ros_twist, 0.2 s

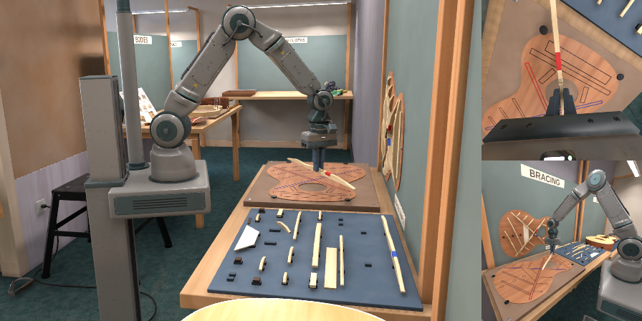R 535 -18 103, -1 1 -100, -96 -27 0, 7. Base. Camera 134 -1399 482, 10 97 -24, 99 -11 -3

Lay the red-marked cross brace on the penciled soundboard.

twist: {linear: {x: 0.004, y: 0.236, z: -0.003}, angular: {x: -0.02, y: -0.01, z: 0.30}}
gripper: {position: 0.001}
cmd_vel: {linear: {x: 0.000, y: 0.000}, angular: {z: 0.00}}
